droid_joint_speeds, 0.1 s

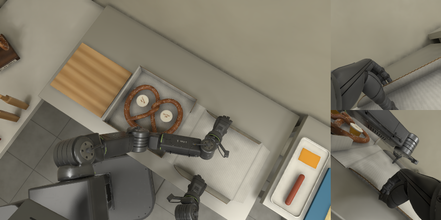R joints 63 29 -98 107 27 -44 50, 450 36 36, 8 9 -99, 65 75 12, 0, tips 13 28 103, 17 38 103, 5 40 103, -12 38 102, -24 41 92. L joints 28 9 -24 71 -44 -66 90, 656 262 39, 48 22 -85, -49 -73 -47, 42, tips 6 15 101, 19 -40 103, 4 -39 103, -10 -39 99, -20 -41 89. Torso joints 768. Base. Camera 335 149 1153, 4 20 -98, 99 -17 0

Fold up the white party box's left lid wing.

[0.00, 0.00, 0.00, -0.01, 0.01, 0.00, 0.00, 1.00, 0.000, 0.000, 0.000, 0.000, 0.000, 0.000, 0.000, 0.000, 0.000, 0.000, 0.000, 0.000, 0.000, 0.000, 0.000, 0.06, 0.05, 0.14, -0.02, 0.45, 0.10, -0.33, 0.48, 0.000, 0.000, 0.000, 0.000, 0.000, 0.000, 0.000, 0.000, 0.000, 0.000, 0.000, 0.000, 0.000, 0.000, 0.000, 0.000, 0.000, 0.000, 0.00]
